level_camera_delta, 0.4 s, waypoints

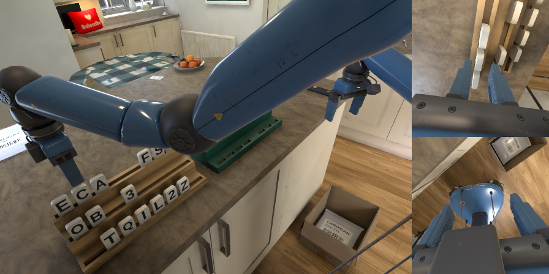R 431 433 701, -3 100 4, 95 1 31, 94. L -344 365 396, 1 100 0, 70 -1 -72, 30. Base. Camera 549, -5 57 82, 100 8 0

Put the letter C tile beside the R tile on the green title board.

R501500500 L497505498500500501500 B500500500
